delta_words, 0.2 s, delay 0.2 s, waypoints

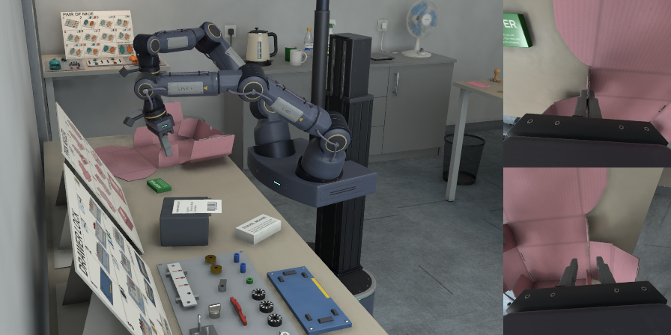R -329 532 1947, 5 100 3, -50 0 86, 35. L -257 607 1733, 23 96 13, -50 0 87, 2. Base. Camera 659, 0 35 93, 100 -1 0

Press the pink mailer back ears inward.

R right 0 L right 0 tipaway 0 close 2 B500500500
